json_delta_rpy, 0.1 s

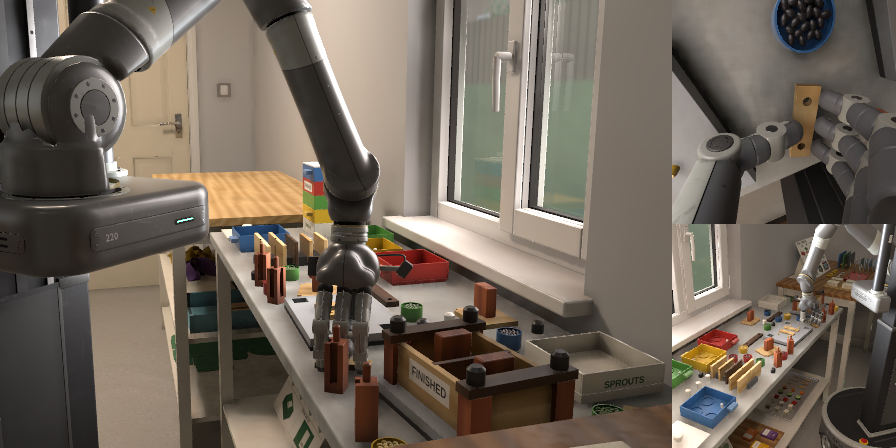R 280 333 776, 6 -16 -99, 33 -93 17, 13, tips 0 7 164, 30 43 178, 0 43 178, -30 43 178. Base. Camera 752 -580 1176, -47 87 -18, 88 47 0

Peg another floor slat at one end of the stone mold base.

{"arm": {"grip": 0.00, "thumb": {"thumb_x": 0.0, "thumb_y": -1.1, "thumb_z": 1.5}, "index": {"index_x": 0.0, "index_y": -2.3, "index_z": -0.6}, "middle": {"middle_x": 0.0, "middle_y": -1.5, "middle_z": -0.3}, "ring": {"ring_x": 0.0, "ring_y": -1.0, "ring_z": -0.4}}}
